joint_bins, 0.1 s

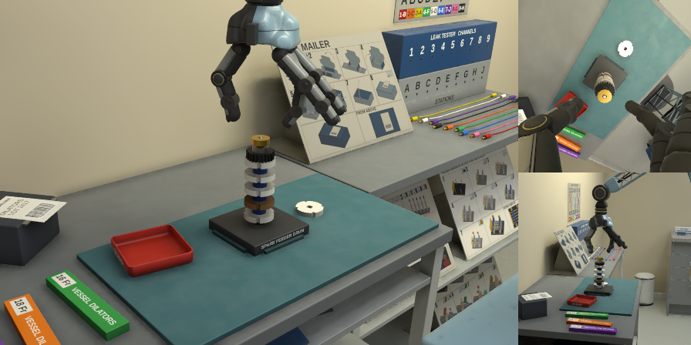R joints -14 15 -12 109 4 56 148, 637 39 235, 0 1 -100, -84 -54 0, 73, tips 0 -49 176, 30 125 157, 0 47 178, -30 125 157. Torso joints 502. Camera -60 639 505, 70 -60 -38, -65 -76 2

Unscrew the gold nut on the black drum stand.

128 129 128 129 128 126 128 120 128 129 128 128 128 128 128 127 128 128 128 128 128
